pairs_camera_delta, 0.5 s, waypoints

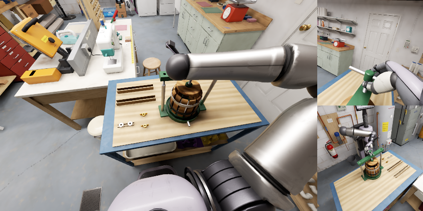R 157 -167 453, 8 -14 99, 95 -28 -12, 7, tips 13 33 104, 18 57 106, 3 50 104, -10 67 102. Base. Head -10 56. Camera 1487, 0 -56 -83

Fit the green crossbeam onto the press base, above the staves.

position x=-1 y=+19 z=+26 grip=-7 thumb thumb_x=+4 thumb_y=+18 thumb_z=-8 index index_x=+0 index_y=-6 index_z=-2 middle middle_x=+1 middle_y=-6 middle_z=-2 ring ring_x=+0 ring_y=+0 ring_z=+0 | head pan=-0.1 tilt=+0.0
